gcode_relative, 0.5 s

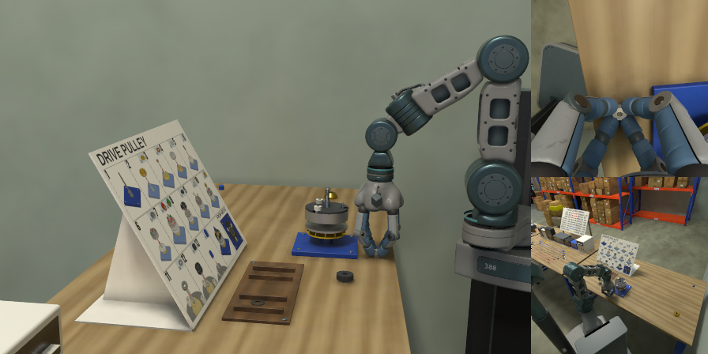R 295 -245 22, 0 0 -100, -45 -89 0, 13, tips 0 -16 158, 17 0 157, 0 15 158, -15 0 158. Base. Camera 1599 252 473, -83 -51 -21, -52 85 1

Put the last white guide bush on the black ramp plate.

G91 G1 X0.0 Y0.0 Z23.2 A0.0 B0.0 C0.0 S0.0
M100 (thumb) 0.0 -1.8 0.3
M100 (index) 2.2 0.0 0.9
M100 (middle) 0.0 2.5 1.3
M100 (ring) -2.5 0.0 1.3
